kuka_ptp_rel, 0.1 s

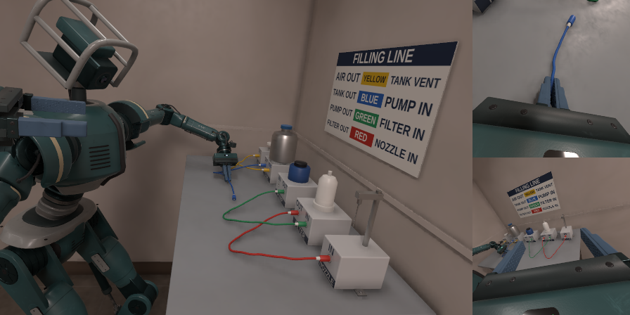R joints 21 56 61 126 -69 89 7, 300 -363 405, 80 60 -7, 59 -80 -8, 110. L joints 76 93 -94 85 -42 64 -89, 400 474 18, 31 -60 -73, -89 -46 0, 5. Torso joints 350. Base. Camera 600 -752 495, -13 95 -29, 98 17 10

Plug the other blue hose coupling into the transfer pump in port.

L: PTP_REL {A1 -0.01, A2 0.03, A3 -0.01, A4 0.05, A5 0.01, A6 -0.06, A7 0.03}
L: GRIP(0.0)
